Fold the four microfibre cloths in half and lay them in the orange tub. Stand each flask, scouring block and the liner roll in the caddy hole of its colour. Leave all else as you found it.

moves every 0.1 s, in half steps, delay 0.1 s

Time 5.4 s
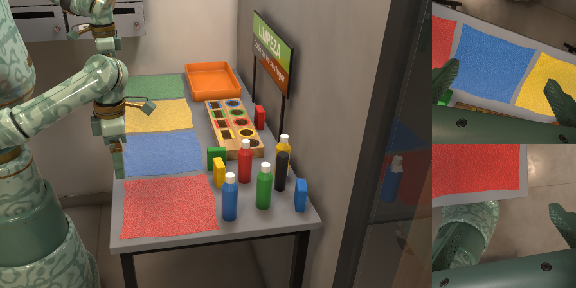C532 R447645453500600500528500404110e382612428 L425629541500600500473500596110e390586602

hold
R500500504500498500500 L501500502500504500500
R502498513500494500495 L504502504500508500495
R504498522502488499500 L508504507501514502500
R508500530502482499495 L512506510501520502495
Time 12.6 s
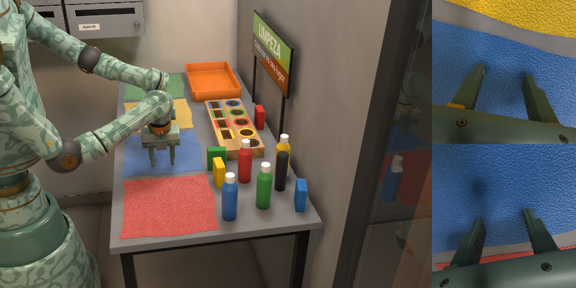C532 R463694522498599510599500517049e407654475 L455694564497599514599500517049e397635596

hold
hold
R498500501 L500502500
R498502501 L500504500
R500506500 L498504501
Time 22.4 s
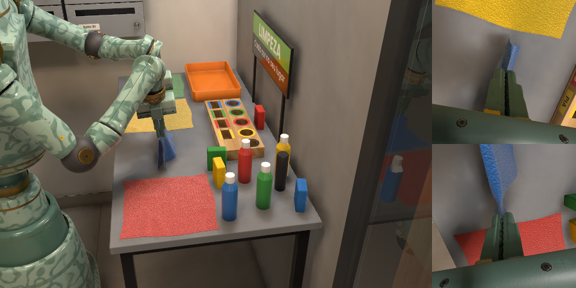C532 R463666522507599513598491516002e421647466 L456666565506599516598491518002e402624605

R507450501504500485500 L509450500504500485500e507480510
R507454501505500487500 L507454501505500487500e506482508
R507460501503500487500 L505460502505500488500
R506470499502500490500 L504470500503500492500
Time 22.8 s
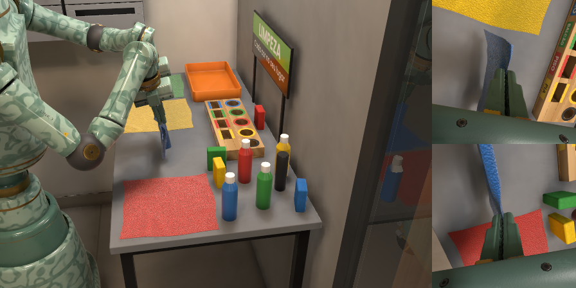C532 R465655522518597515597479516002e425644464 L458655565517597520596480517002e403619607

R504480498502500495500 L504480500502500495500
R500490500501500497500 L501490502e503486505
L500496500501500497500e501490506
Le501498502
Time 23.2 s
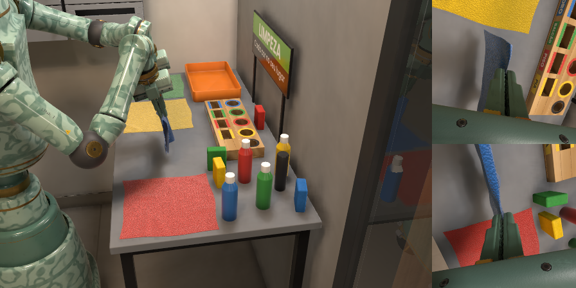C532 R466651522523596516595474515002e427642463 L459651565521595521595475516002e405615609

hold
hold
hold
hold
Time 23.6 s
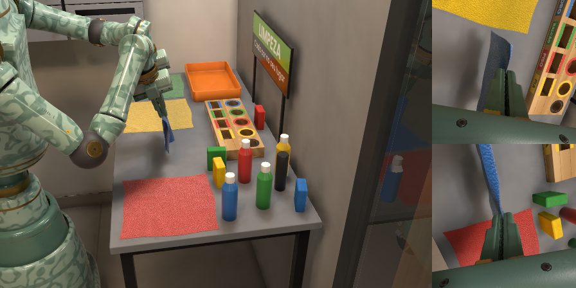C532 R466651522523596516595474515002e427642463 L459651565522595522595474516002e405615609

hold
hold
hold
hold
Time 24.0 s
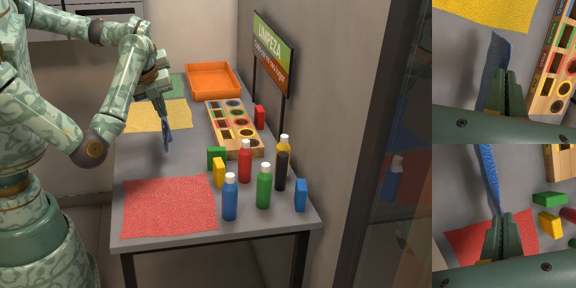C532 R466651522523596516595474515002e427642463 L459651565522595521595474516002e405615609

hold
hold
hold
hold
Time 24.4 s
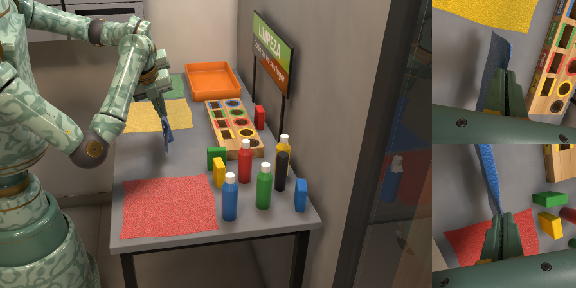C532 R466651522523596516595474515002e427642463 L459651565522595521595474516002e405615609

hold
hold
hold
hold
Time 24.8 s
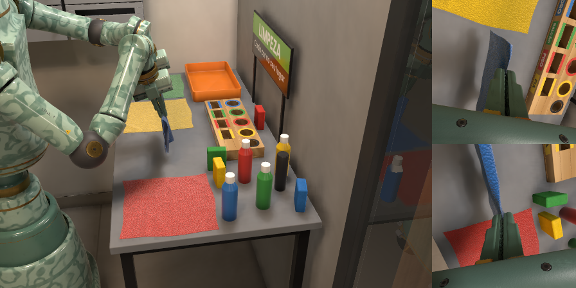C532 R466651522523596516595474515002e427642463 L459651565522595521595474516002e405615609

hold
R505498506501500497500 L505500506502500499500
R510498515502502495500 L514500515503502496500
R516498523503504492500 L523498524504504494500
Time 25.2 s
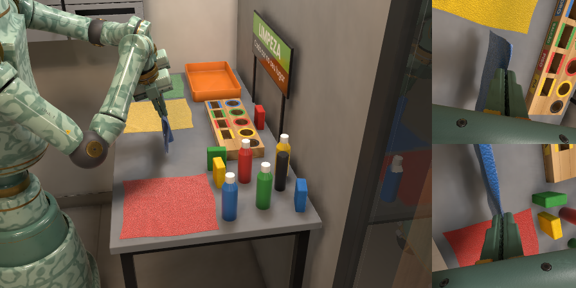C532 R466651522524596516595474515002e427642464 L460651565522595522595474516002e405615609

R521498530503504492500 L529498532504504491500
R525498537504506489500e483504546 L537500538505504488500
R528498542505506487500e479506553 L542500544506506486500
R531496545505506487500e475504557 L545498545506506486500
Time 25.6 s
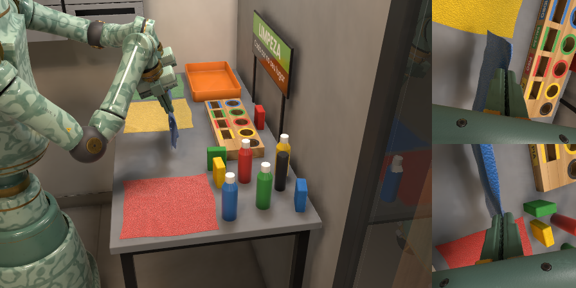C532 R471651529530594518594468512002e424643472 L467651572528593524594468513002e403618610

R531496545505506487500e475500557 L545498545507506487500
R530496543505506484500e475498553 L545498545509506487500
R530496543505508484500 L544498543508506485500
R531496545505508487500 L544496543506506486500
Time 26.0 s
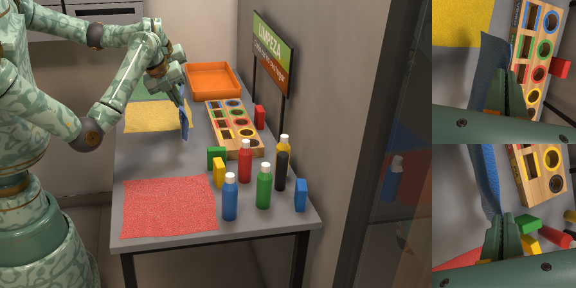C532 R478651539540590519591459506002e419643484 L477651582538588527591459507002e401619611

R531496545505506487500 L545496545506504486500
R531496545504506485500e496486529 L546498547506506486500
R530496543504506485500e508484516 L544498543509506487500
R530496543506506486500e512482514 L544496543509506487500
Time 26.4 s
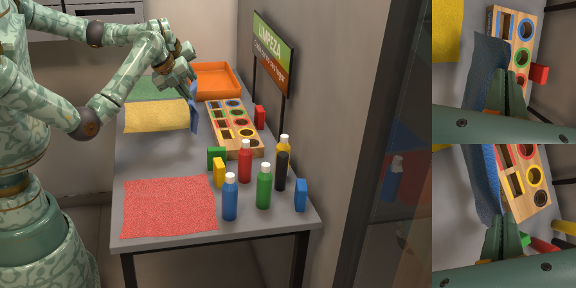C532 R486650549549585519587450500002e417640494 L487651592547583530587450501002e401618614

R530496543506506486500e513480513 L544496543506506486500
R530496543506506486500e516476514 L545496545506506486500
R530496543505506487500e514476515 L543496546507506487500
R528496538505506488500e512476519 L540496540507504487500
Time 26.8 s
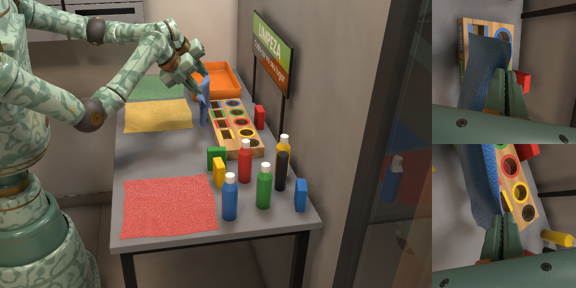C532 R493650559558579520581442494002e419635497 L497650601556576532582442494002e401615615

R523496533505504488500e510478515 L535496534505504488500
R516494523504502491500e511482508 L524496526504504491500
R512496514502502495500e509488504 L515498517504502494500
R505498506501502497500e506494504 L509498509
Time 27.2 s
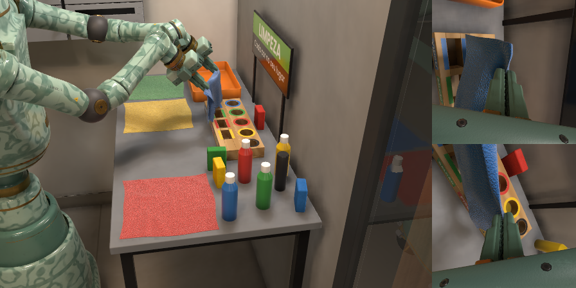C532 R498650567564574520576436489002e422630500 L504650609563571532577437489002e402613615

hold
hold
hold
hold
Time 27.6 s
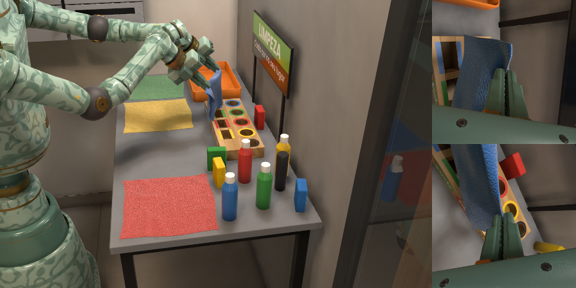C532 R499650568565573520576436488002e422629501 L505650610564570533576436488002e402613615

hold
hold
hold
hold
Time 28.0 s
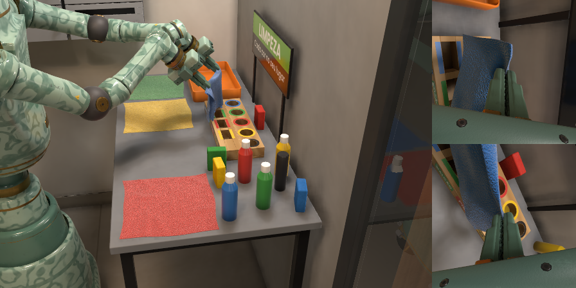C532 R499650568565573520576436488002e422629501 L505650610564570533576436488002e402613615

hold
Le497510495
Le496530482
Le495542471
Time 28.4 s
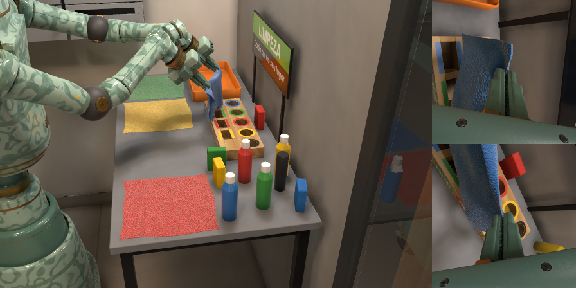C532 R499650568565573520576436488002e422629501 L505650610564570533576436488002e402614615

Le496544466
L500500500e497540462
Le497536459
L498500501e497534454
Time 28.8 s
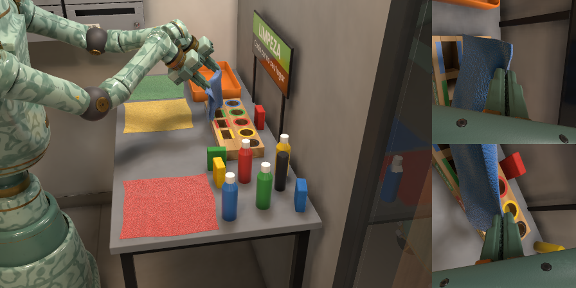C532 R499650568565573520576436488002e423630501 L505650610564570532576436488002e401623607

Le498532452
Le500526451
Le503520456
L500500500
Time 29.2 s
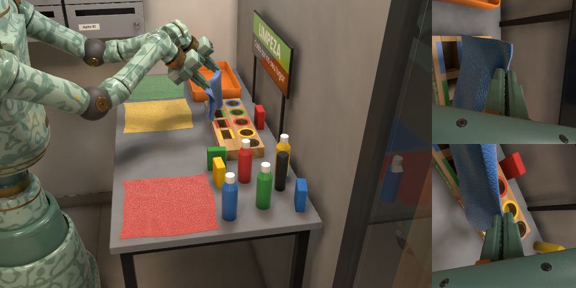C532 R499650568565573520576436488002e422629501 L505650610564570532576436488002e401630597

hold
hold
hold
hold
B501500501
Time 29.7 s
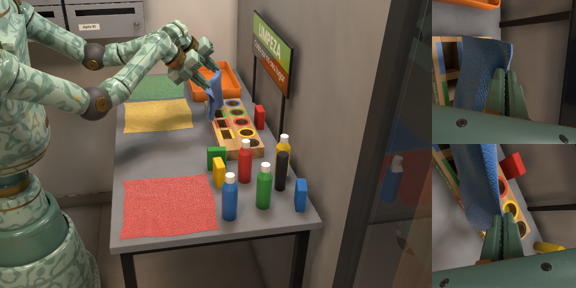C532 R499650568565573520576436488002e423629501 L505650610564570533576436488002e401631594

B503501502
B505502504
L500500500 B507502506
B510503508
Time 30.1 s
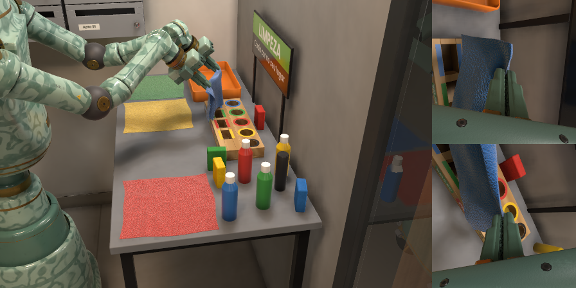C532 R499650569565573520576436489002e424630502 L506650612564570533576436489002e401631595

B512504510
B514504512
B516505513
B517506514
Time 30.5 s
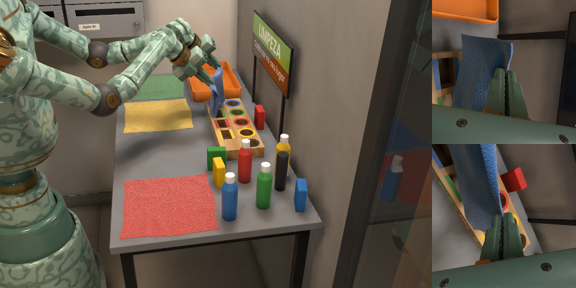C532 R502650577565573522576436491002e428630507 L507650620563570535576436491002e403631600

B519506516
B520506517
B521507518
B523507519
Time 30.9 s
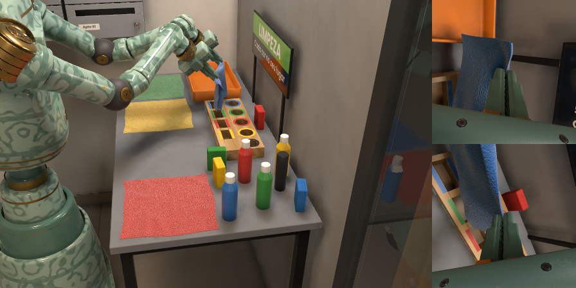C532 R506650589563573525576436495002e436630516 L509650632561570538577436495002e406631608

B524507520
B524508520
B524508519
B524508520
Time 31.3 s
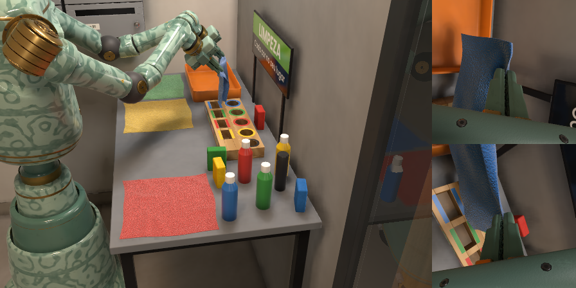C532 R510650605562573529577436499002e444630528 L511650648558570542577436499002e409631617

B523507520
B523507520
B523507519
B522507518
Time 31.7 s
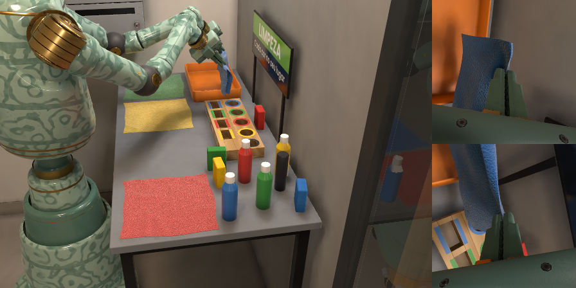C532 R513650621560573533576436504002e452630540 L511650664556570545577436504002e412631627

B521507517
B520507517
B518506515
B517505514
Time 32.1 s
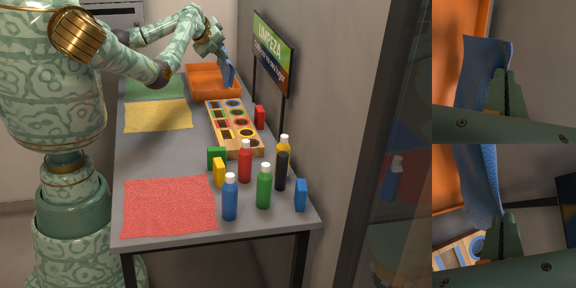C532 R515650636558573536576436508002e459629552 L511650679553570548576436508002e414631637

B515504513
B513504511
R499498498 B511504509
B509503507
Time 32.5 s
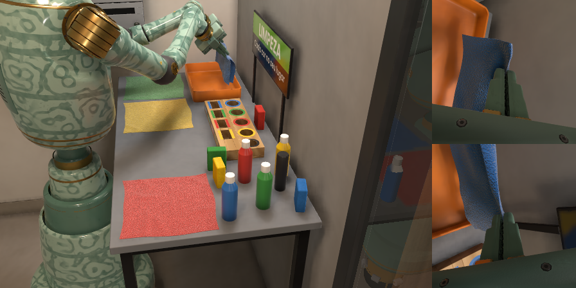C532 R516650647557573538576436511002e463630560 L510650689551570550576436511002e415631643

B507502505
B504501503
hold
hold
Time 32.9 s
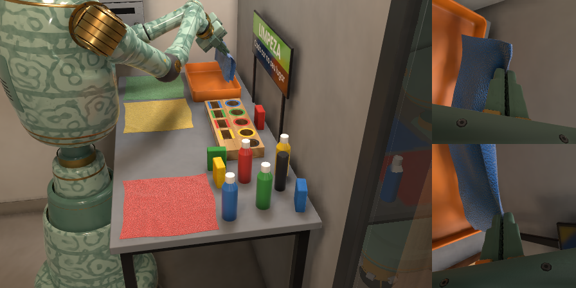C532 R517650652556573539576436512002e465629564 L510650694550570551576436512002e415631646

hold
hold
hold
hold
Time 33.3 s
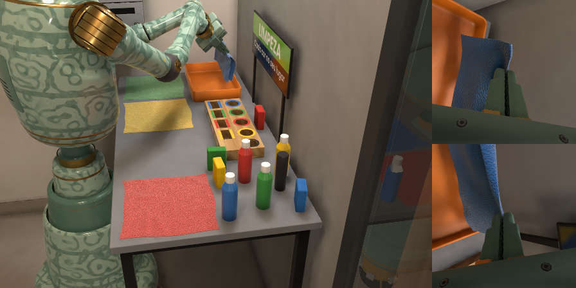C532 R516650651556573539576436512002e465629564 L509650694550569551576436512002e415631646

hold
hold
hold
hold
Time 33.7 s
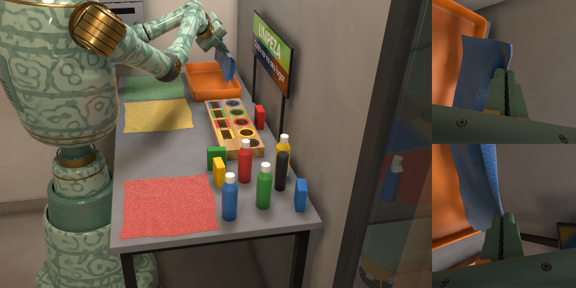C532 R516650651556573539576436512002e465629564 L509650694550569551576436512002e415631646

hold
hold
hold
hold
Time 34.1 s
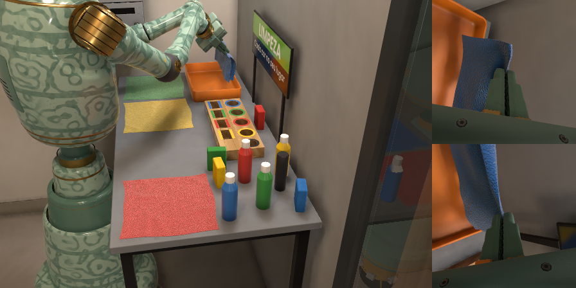C532 R516650651556573539576436512002e465629564 L509650694550569551576436512002e415631646

hold
R500500504 L500500504
R504504512 L504504512
R505508520501500497500 L505508520501500497500
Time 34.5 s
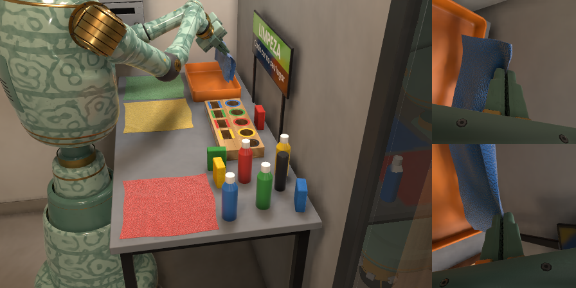C532 R517650652556573539576436512002e465629565 L510650694550570551576436512002e415631646

R507512523500500496500 L508512525500500496500
R508514525500498496500 L507514528500500496500
R507518528 L507518528502500495500
R507522523501500497500 L506522521
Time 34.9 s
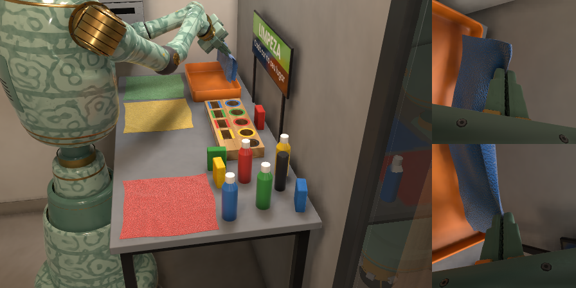C532 R519653658557572539574434513002e464625568 L511654700552568551574434512002e415629649

R504522518502500495500 L505522515501498497500
R503524510502498495500 L503524510500498496500
R500528504500498496500 L502526504502500495500
R498532501500500496500 L498530501
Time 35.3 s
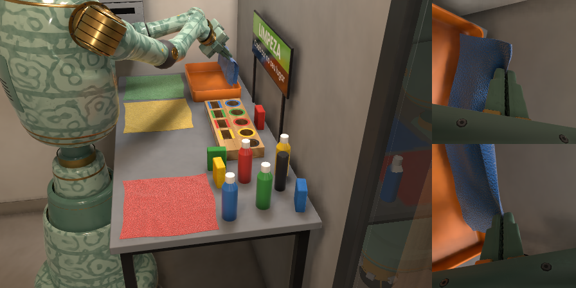C532 R520659661559570540572432513002e462621572 L513659703554566552572432512002e416628650

R497532499 L497534499500500496500
R496530497501500497500 L497532499
R495526498 L493528499
R485522496501500502500 L483522497501500502500
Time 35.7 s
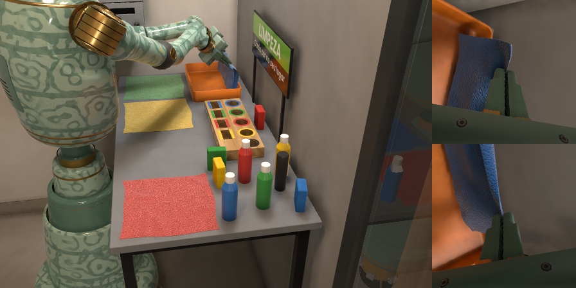C532 R519666661561568540570430512002e461622572 L512666703556565552570430512002e414630649

R472518494499500507500 L473518495501500506500
R467518492499500507500 L468516494499500507500
R468518494499500507500 L468516494499500507500
R470520495499500507500e500512491 L469520495499498507500
